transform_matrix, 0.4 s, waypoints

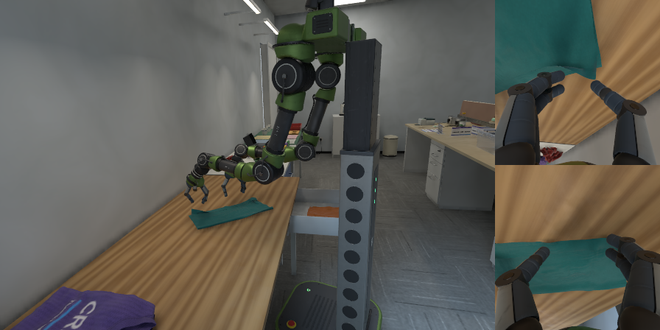R 546 -30 851, -4 2 -100, -55 -84 1, 85, tips 0 -52 145, 12 50 147, -12 50 147. L 636 177 870, 13 -15 -98, 84 54 3, 38, tips 0 29 145, 12 -27 147, -12 -27 146. Base. Camera -282 1171 1411, 50 -82 -27, -86 -50 -6
right matrix: 0.836 -0.548 -0.035 0.546 -0.547 -0.837 0.016 -0.030 -0.038 0.006 -0.999 0.851; gripper: 0.085; thumb: 0.000 -0.052 0.145; index: 0.012 0.050 0.147; middle: -0.012 0.050 0.147
left matrix: -0.526 0.840 0.131 0.636 0.827 0.541 -0.152 0.177 -0.199 0.029 -0.980 0.870; gripper: 0.038; thumb: 0.000 0.029 0.145; index: 0.012 -0.027 0.147; middle: -0.012 -0.027 0.146
base: 0.000 0.000 0.000

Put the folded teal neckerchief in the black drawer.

right matrix: 0.796 -0.597 -0.099 0.550 -0.595 -0.802 0.056 0.038 -0.113 0.014 -0.994 0.848; gripper: 0.086; index: 0.012 0.051 0.147; middle: -0.012 0.051 0.147
left matrix: -0.677 0.731 0.085 0.481 0.729 0.682 -0.055 0.143 -0.098 0.025 -0.995 0.867; gripper: 0.039; index: 0.012 -0.027 0.146; middle: -0.012 -0.028 0.146
